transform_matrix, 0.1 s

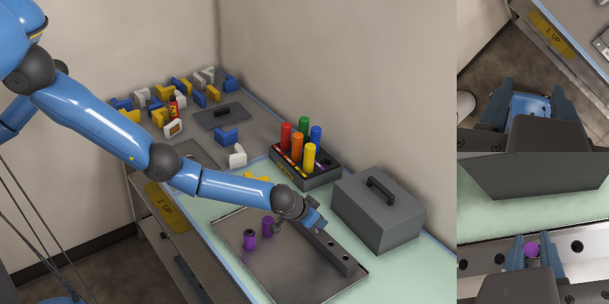R 402 -820 91, 55 -37 -75, -56 -83 0, 20. L 457 26 213, 34 0 -94, 0 -100 0, 50. Base. Camera -566 -989 1104, 71 33 -62, 41 -91 -3
right matrix: 0.619 -0.558 0.553 0.402 -0.417 -0.830 -0.370 -0.820 0.666 -0.002 -0.746 0.091; gripper: 0.020
left matrix: 0.940 0.000 0.342 0.457 -0.001 -1.000 0.002 0.026 0.342 -0.002 -0.940 0.213; gripper: 0.050
base: 0.000 0.000 0.000

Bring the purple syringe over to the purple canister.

right matrix: 0.619 -0.558 0.553 0.402 -0.417 -0.830 -0.370 -0.820 0.666 -0.001 -0.746 0.095; gripper: 0.015
left matrix: 0.940 0.000 0.342 0.457 -0.001 -1.000 0.002 0.026 0.342 -0.003 -0.940 0.213
